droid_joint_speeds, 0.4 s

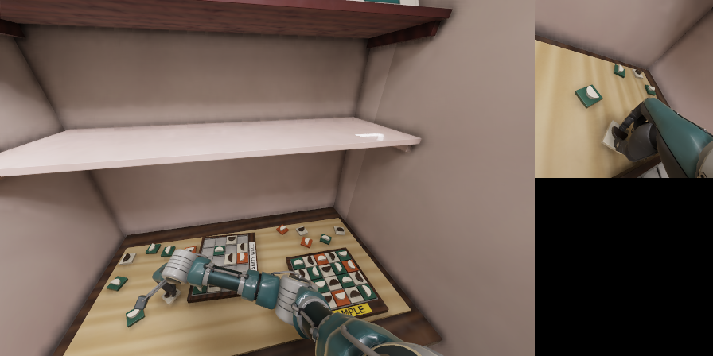R joints 39 19 -49 87 26 -65 24, 604 10 49, 1 1 -100, 92 39 1, 5, tips 15 31 124, 16 59 126, 6 44 71, -10 40 63, -21 39 57. Torso joints 766. Base. Camera 127 -57 693, 70 -52 -49, -60 -80 0

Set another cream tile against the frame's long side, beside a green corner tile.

[-0.02, -0.01, 0.13, 0.23, -0.34, -0.45, 0.56, 1.00, 0.000, 0.000, 0.000, 0.000, 0.000, 0.000, 0.000, 0.000, -0.007, 0.000, 0.001, -0.007, -0.002, 0.001, -0.006, 0.000, 0.000, 0.000, 0.000]
